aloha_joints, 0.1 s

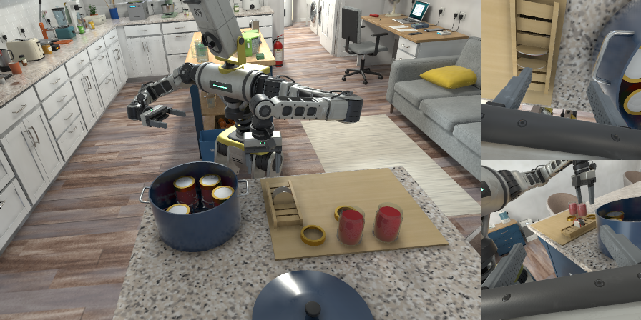R joints 23 65 -32 125 -28 54 -82, 298 -91 1130, -16 99 0, 99 16 1, 104. L joints 108 85 -94 121 -82 101 -105, 335 365 1084, 1 0 -100, 62 -79 1, 77. Torso joints 467. Base. Camera 1036 888 1664, -64 -56 -53, -63 78 -7
[1.884, 1.481, -1.638, 2.108, -1.429, 1.757, -1.836, 0.70, 0.396, 1.134, -0.566, 2.184, -0.491, 0.949, -1.430, 0.94, 0.467, 0.000, 0.000, 0.000]

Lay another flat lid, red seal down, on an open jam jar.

[1.852, 1.669, -1.635, 2.222, -1.464, 1.759, -1.857, 0.70, 0.396, 1.134, -0.567, 2.184, -0.492, 0.948, -1.430, 0.94, 0.467, 0.000, 0.000, 0.000]
